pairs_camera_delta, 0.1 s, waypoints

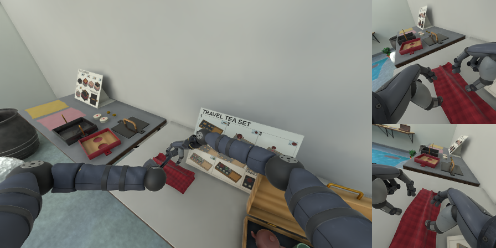R -67 185 718, -32 89 31, -74 -44 51, 46, tips 15 16 124, 24 77 126, 7 78 125, -10 41 66, -22 39 59. L -125 222 662, 23 52 82, 76 43 -49, 46, tips 15 -16 124, 24 -77 126, 7 -77 125, -10 -40 66, -22 -39 59. Base. Camera 637, 0 -81 -59

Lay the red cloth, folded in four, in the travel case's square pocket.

R: position x=-1 y=+3 z=+2 rotation rx=+0.0 ry=-2.7 rz=-1.4 grip=-1 thumb thumb_x=+0 thumb_y=+0 thumb_z=+0 index index_x=+0 index_y=+1 index_z=+0 middle middle_x=+0 middle_y=+0 middle_z=+0 ring ring_x=+0 ring_y=+0 ring_z=+0 little little_x=+0 little_y=+0 little_z=+0 | L: position x=+2 y=+6 z=+2 rotation rx=+0.5 ry=-2.0 rz=-1.5 grip=+1 thumb thumb_x=+0 thumb_y=+1 thumb_z=+0 index index_x=-1 index_y=+0 index_z=+0 middle middle_x=+0 middle_y=+0 middle_z=+0 ring ring_x=+0 ring_y=+0 ring_z=-1 little little_x=+0 little_y=+0 little_z=+0 | base forward=+0 left=+0 turn_left=+0.0
